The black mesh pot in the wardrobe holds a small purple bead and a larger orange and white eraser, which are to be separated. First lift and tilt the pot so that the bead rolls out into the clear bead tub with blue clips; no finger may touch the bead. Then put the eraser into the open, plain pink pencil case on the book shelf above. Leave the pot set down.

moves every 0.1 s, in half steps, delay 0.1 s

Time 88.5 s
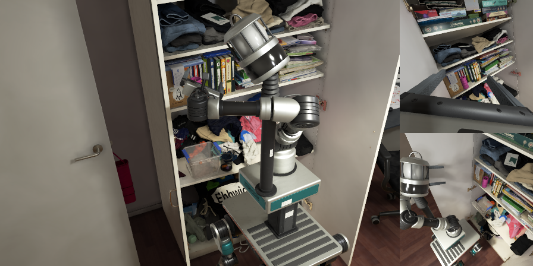C533 R496650575508507599590543490128e578655505

hold
R500502500
R500510500e500512500
R500524500e500524500
R500538500e500540500
R500548500e500548500
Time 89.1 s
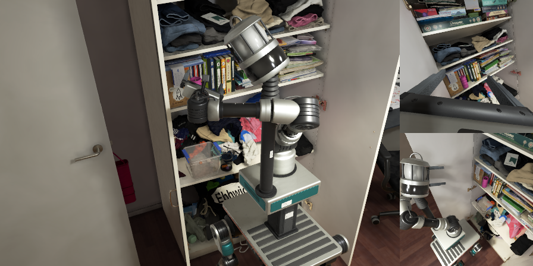C533 R496654575508507599590543490128e578658504

R500560500e501554499
R500564500e500556497
R500560500e500554497
R500554500e500552500
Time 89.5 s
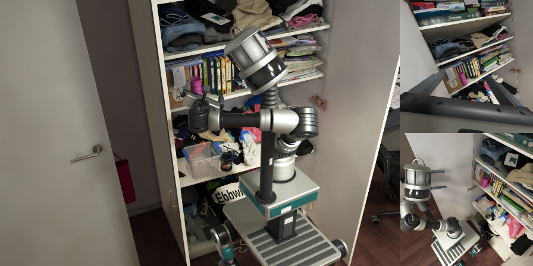C533 R496663575508507599590543490128e578665504

R500552500e500552500
R500552500e500552500
R500550500e500552500
R500550500e500552500
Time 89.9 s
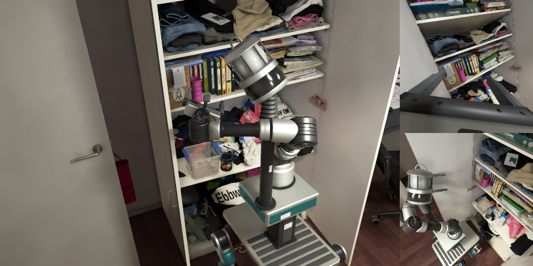C533 R496673575508507599590543490128e578677504

R500552500e500552500
R500550500e499550501
R500550500e500550500
R500550500e500550500
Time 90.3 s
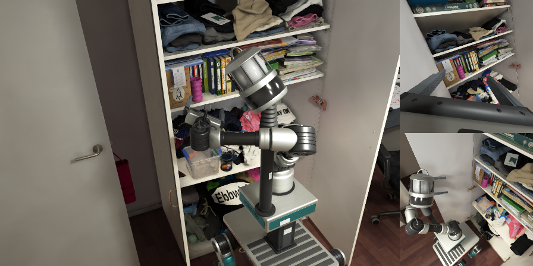C533 R496681575508507599590543490128e578684504

R500550500e500550500
R500550500e500550500
R500550500e500550500
R500548500e500550500
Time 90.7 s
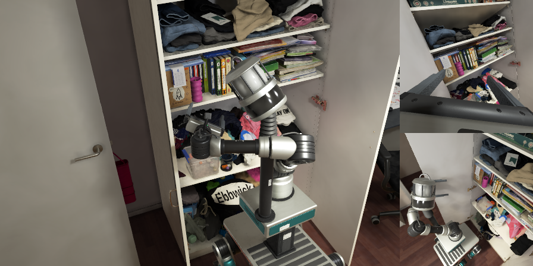C533 R496691575508507599590543490128e578694504

R500550500e500550500
R500544500e500548503
R500536500e498546504
R500522500e498532504
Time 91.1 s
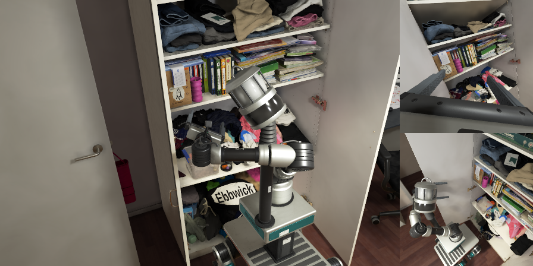C533 R496699575508507599590543490128e578703504

hold
hold
hold
hold
hold
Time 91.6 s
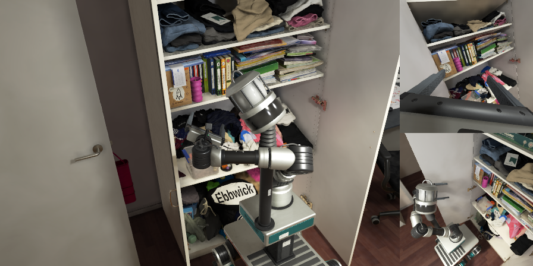C533 R496700575508507599590543490128e578705505

R495482483504496507500
R490460463508492514500
R483434439515486524500
R482416426518482530500
R480404417520478533500
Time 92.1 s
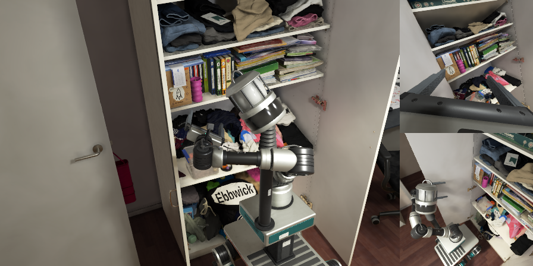C533 R494694570504503600587549495128e579706503

R481396413520476536500
R482394412519474534500
R487392411517474536500
R491392412517472536500
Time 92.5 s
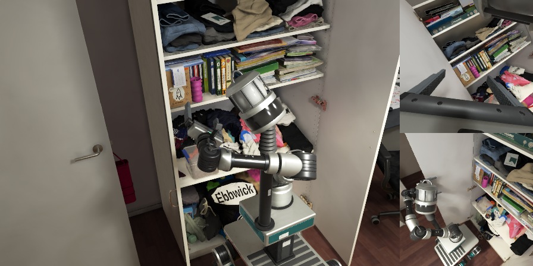C533 R491677555490492599574566513128e580709500

R492394416515472536500
R498394422512470536500
R501396425509470536500
R505398429508468537500
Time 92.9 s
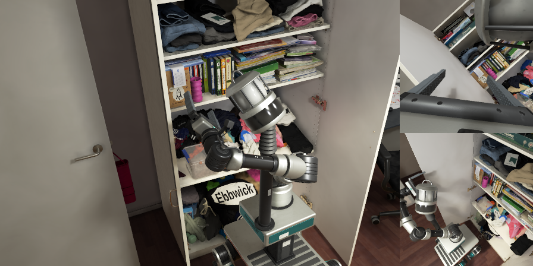C533 R490656539475479595552579531128e581711499

R507402432506466536500
R510406441502466534500
R513410447499466534500
R512416455495466532500
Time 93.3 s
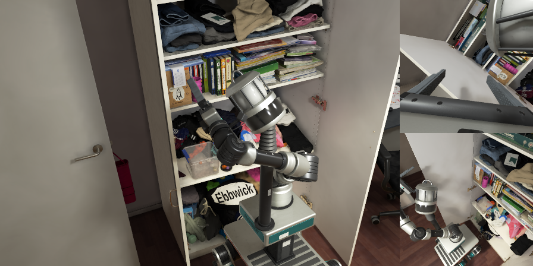C533 R491639528463471588527587541128e582709501

R515420464494466531500
R519422468491464531500
R521424472488464531500
R522426477485464531500e513472531
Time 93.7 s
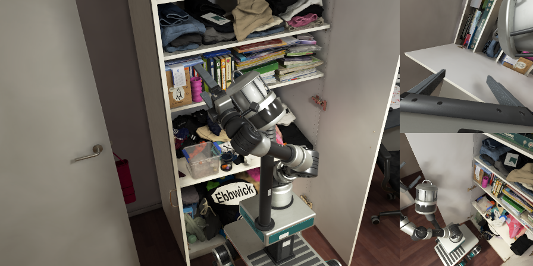C533 R494627522453467582505591540128e583707503

R523430484484466529500
R526434489484466529500
R528438495482466528500
R530440499481468526500
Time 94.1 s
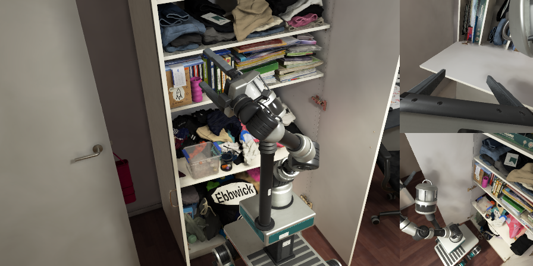C533 R498614518441465573478594528128e585701510

R532442505478468526500
R534446509477468525500
R536450515474468525500
R540452522474470525500
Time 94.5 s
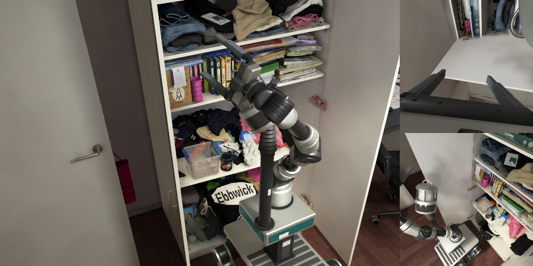C533 R504604519433464565460591509128e588697516

R542458529471472522500
R547462538468474522500
R548468548465474522500
R547478558464476520500
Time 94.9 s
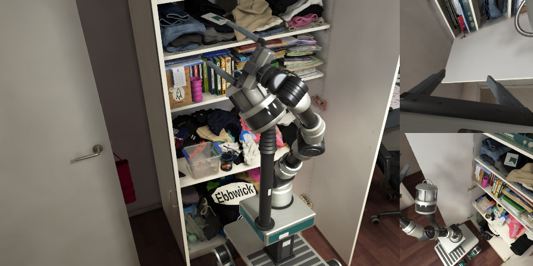C533 R511596524427466559449585485128e592693522

R548486565463478516500
R543496575460482513500
R540504583459484512500
R537514594456486512500
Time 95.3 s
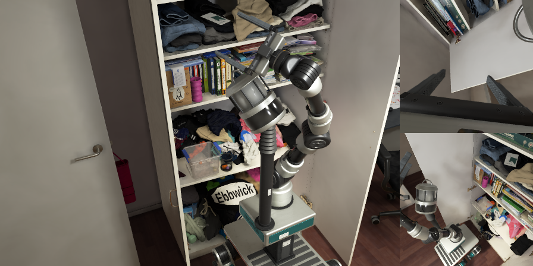C533 R519594536422472557444573460128e599691531

R533524604454490510500
R525534614453494509500e541496555
R518540618453496506500e535496552
R512548623453500506500e533498549
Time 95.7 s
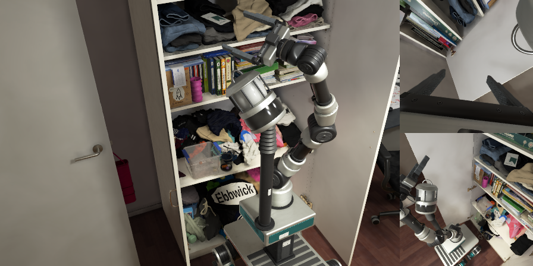C533 R525598554420483558444555439128e607691540

R508554628453502503500e529500539
R504562629453506503500e527502532
R501566632455510504500e523504527
R498570626457512505500
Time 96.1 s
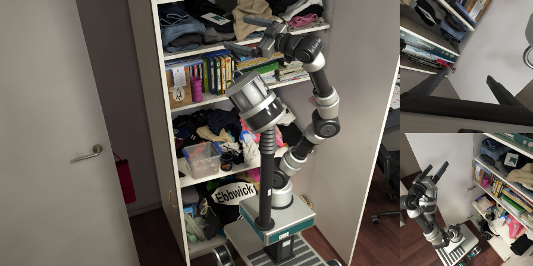C533 R526607576421497561442535426128e613691547

R495574620460514502500
R494580619462516500500
R494582613465516500500
R496560581476512501500
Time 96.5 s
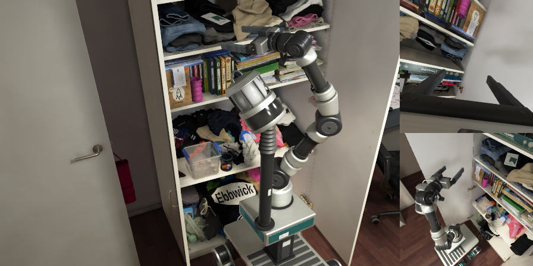C533 R525621597426511566435516425128e615692549

R500532541
hold
hold
hold
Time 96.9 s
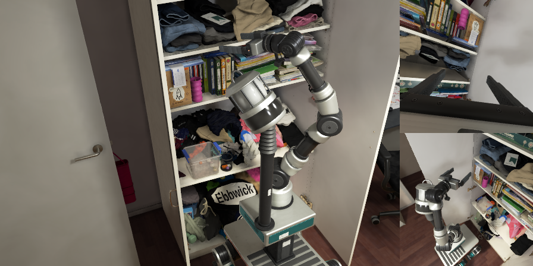C533 R525626605428516568433509427128e616693549

hold
Re492498483
R500500500499500499500e485500464
Re477502450
Re475502447
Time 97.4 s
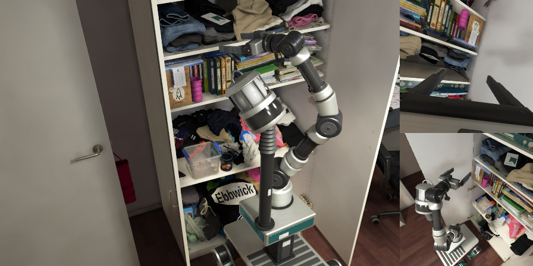C533 R524626605429517568433509427128e614692545

Re473504448
Re470504448
Re467504451
Re463504452
